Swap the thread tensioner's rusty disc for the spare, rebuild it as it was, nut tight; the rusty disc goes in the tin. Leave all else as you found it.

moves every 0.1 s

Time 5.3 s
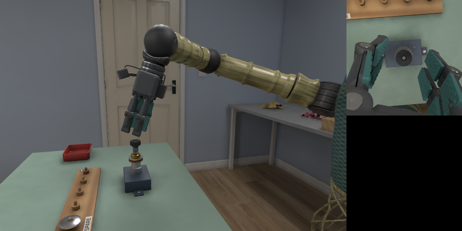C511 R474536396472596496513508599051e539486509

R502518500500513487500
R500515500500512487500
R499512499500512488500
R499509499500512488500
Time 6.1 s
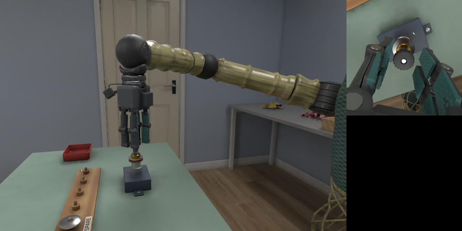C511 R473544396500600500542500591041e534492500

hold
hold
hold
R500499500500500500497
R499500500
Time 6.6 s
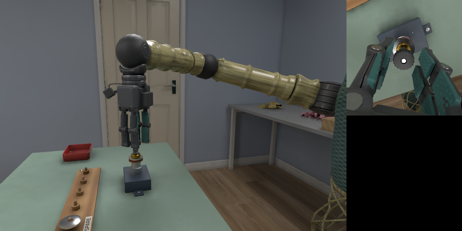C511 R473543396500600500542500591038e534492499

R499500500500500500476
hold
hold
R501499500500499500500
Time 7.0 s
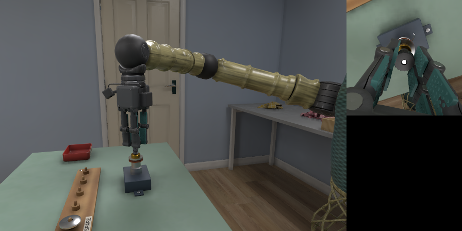C511 R473544396500600500542500591024e534493499

R501499500500488500500
R501499500500475500500
R501499500500462500500e498508501
R501499500500454500500
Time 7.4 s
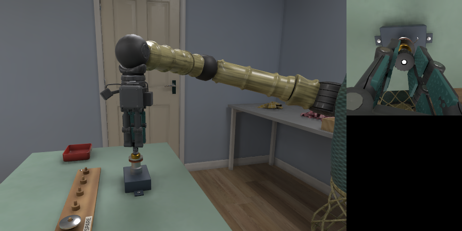C511 R473544396500600500500500600024e534494500

R501499500500450499500
R501499500501450499500
R501499500501451499500e498509499
R501499500501450499500
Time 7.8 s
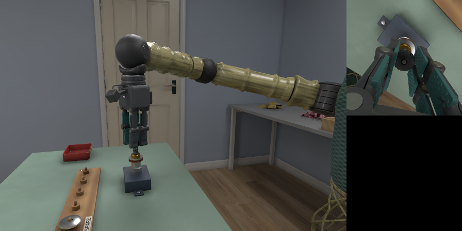C511 R473544396500600500432500573024e533497500

R501499500501450499500
R501499500501449500500
R501499500501449500500
R501499500501450500500e498506498
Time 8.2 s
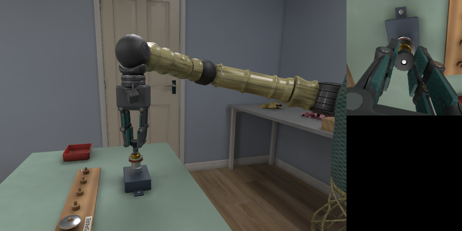C511 R473544396500600499401500515024e533499500

R501499500501450500500
R501499500501449500500
R501499500501449500500
R501499500501450500500e498506498
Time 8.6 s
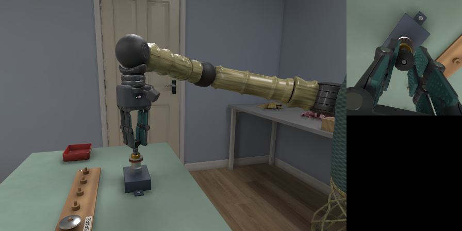C511 R473544396500600499424499435024e532501500

R501499500501451500500
R501499500501450500500
R501499500501450500500
R501499500501450500500e499504499
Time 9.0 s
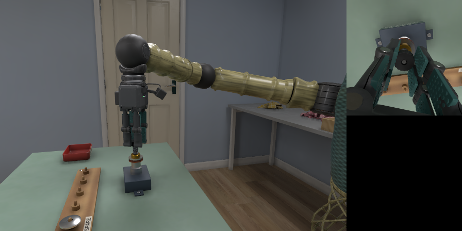C511 R473543396500600499488499401024e532503500

R500499500501449500500
R500499500501452500500
R500499500502461500500e499504497
R500499500502476500514
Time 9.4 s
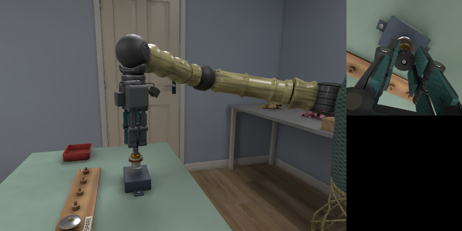C511 R473543396500600499547499412024e531506500

R501499500501505500500
R501499500501531500500e502489500
R501499499501544500500e506467498
R501500499501550501500e512447498
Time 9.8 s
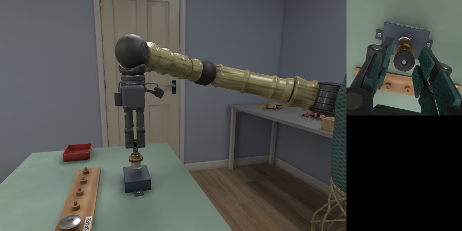C511 R473544396500600500506500400038e533499500

R501499500500552501500e515442495
R500498501499553501500
R499499500499553500500e506479495
R499501500500552500500
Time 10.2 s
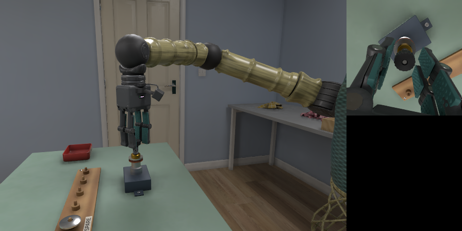C511 R473544396500600500432500426038e537482498

R500499500500552500500
R502498499500552501500
R501499499500552501500
R500500500500553501500
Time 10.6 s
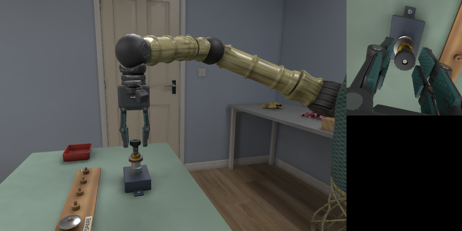C511 R473543396500600500400500496038e539476496

R500500500500553500500
R501499500499552500500
R500499500500552501500
R500500500500552501500
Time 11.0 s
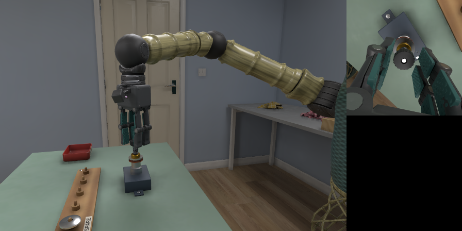C511 R473543396500600500428500569038e541471494

R501500499500552501500
R501499499500552501500
R501499500500553500500
R500499500500554500500
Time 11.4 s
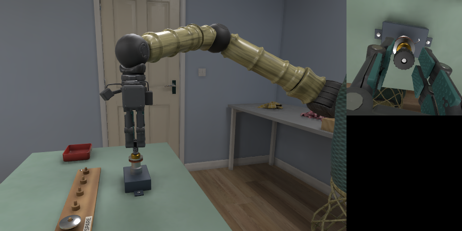C511 R473543396500600500499500600038e544465491

R500500500500552501500
R500499500500546501500
R501499500500533500500
R500499500500517500500
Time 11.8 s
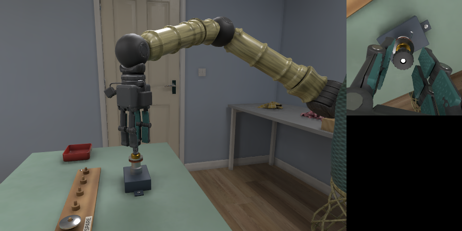C511 R473543396500600500555500583038e547459487

hold
hold
R501500499500487500477
R501500499500473500500
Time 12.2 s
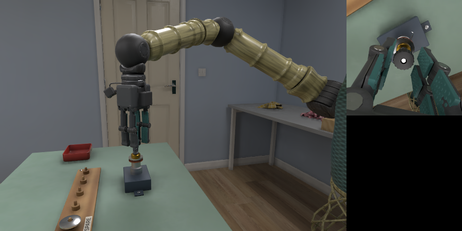C511 R473543396500600500545500589027e547459487

R500500500500460500500
R500500501500450500500
R500500501500446499500
R500500500500447499500
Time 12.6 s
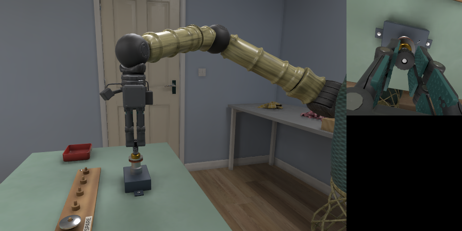C511 R473543396500600500474500596024e544465491

R500500500500447500500
R500500500500447500500
R500500500500447499500
R500500500501448499500
